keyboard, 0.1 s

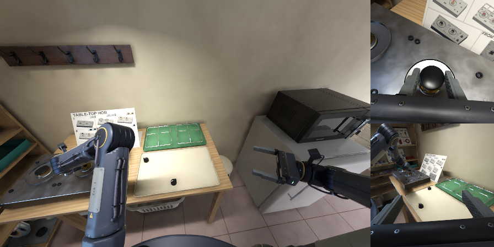R 283 412 300, -90 12 43, 43 -3 90, 110. L -583 591 422, -42 71 56, 81 1 59, 46. Base. Camera 727, 0 61 79, 100 0 0

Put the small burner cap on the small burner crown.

L> f3 x10
